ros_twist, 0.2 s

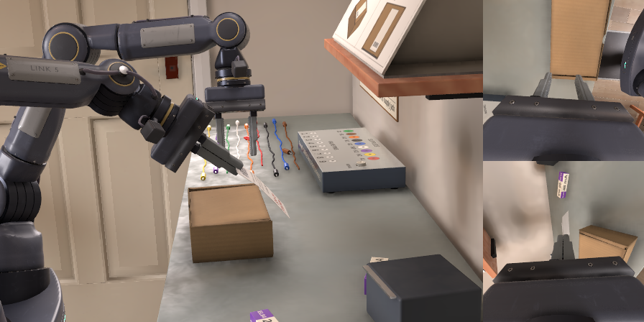R 509 -138 172, 80 1 -61, -61 -1 -80, 0. L 531 91 137, -1 -26 -97, -100 1 0, 47. Base. Camera 449 -1258 483, 6 96 -26, 100 -8 -5

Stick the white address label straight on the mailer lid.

right_twist: {linear: {x: -0.099, y: 0.267, z: -0.015}, angular: {x: -0.01, y: -0.05, z: -0.07}}
right_gripper: {position: 0.000}
left_twist: {linear: {x: -0.007, y: -0.003, z: 0.001}, angular: {x: 0.00, y: 0.00, z: -0.02}}
left_gripper: {position: 0.047}
cmd_vel: {linear: {x: 0.000, y: 0.000}, angular: {z: 0.00}}
